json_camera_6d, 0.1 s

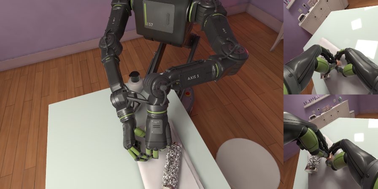R 33 200 615, 80 59 9, -47 71 -53, 22, tips 15 27 124, 24 63 125, 6 65 124, -10 43 56, -22 42 50. L 38 177 585, 8 62 78, 5 -78 62, 8, tips 19 -36 124, 24 -60 125, 5 -57 125, -10 -43 56, -22 -42 51. Camera 655, -7 -63 -78
{"right": {"position": [0.033, 0.200, 0.615], "rotation": [0.376, -0.383, -0.844, -0.465, 0.709, -0.529], "gripper": 0.022, "thumb": [0.015, 0.027, 0.124], "index": [0.024, 0.063, 0.125], "middle": [0.006, 0.065, 0.124], "ring": [-0.010, 0.043, 0.056], "little": [-0.022, 0.042, 0.050]}, "left": {"position": [0.038, 0.177, 0.585], "rotation": [-0.995, 0.012, 0.094, 0.049, -0.784, 0.619], "gripper": 0.008, "thumb": [0.019, -0.036, 0.124], "index": [0.024, -0.060, 0.125], "middle": [0.005, -0.057, 0.125], "ring": [-0.010, -0.043, 0.056], "little": [-0.022, -0.042, 0.051]}}

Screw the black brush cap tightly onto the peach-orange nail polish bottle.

{"right": {"position": [0.034, 0.200, 0.615], "rotation": [0.377, -0.383, -0.843, -0.463, 0.710, -0.530], "gripper": 0.007, "thumb": [0.016, 0.053, 0.115], "index": [0.022, 0.051, 0.121], "middle": [0.006, 0.057, 0.121], "ring": [-0.011, 0.042, 0.056], "little": [-0.021, 0.041, 0.051]}, "left": {"position": [0.039, 0.177, 0.585], "rotation": [-0.992, -0.026, 0.123, 0.097, -0.781, 0.617], "gripper": 0.000, "thumb": [0.012, -0.051, 0.118], "index": [0.022, -0.048, 0.121], "middle": [0.006, -0.052, 0.122], "ring": [-0.010, -0.042, 0.056], "little": [-0.021, -0.042, 0.051]}}
